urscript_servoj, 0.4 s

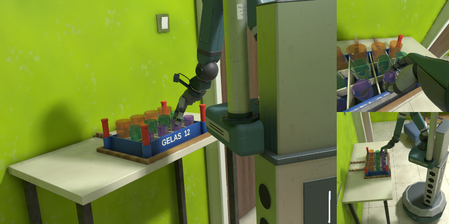R joints -27 20 145 -24 47, 414 221 79, -4 48 -88, 98 -16 -13, 35, tips 15 22 124, 21 72 125, 4 72 125. Torso joints 612. Base. Camera -848 504 411, 96 -19 -22, -22 -97 -8
servoj([-0.4729, 0.3450, 2.5337, -0.4167, 0.8280])
rq_move(162)
set_thumb([0.015, 0.022, 0.124])
set_index([0.021, 0.072, 0.125])
set_middle([0.004, 0.072, 0.125])
set_torso([0.612])
set_base([0.000, 0.000, 0.0000])

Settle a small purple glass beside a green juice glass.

servoj([-0.4726, 0.3453, 2.5333, -0.4156, 0.8279])
rq_move(157)
set_thumb([0.015, 0.019, 0.124])
set_index([0.021, 0.074, 0.125])
set_middle([0.004, 0.074, 0.125])
set_base([0.000, 0.000, -0.0006])
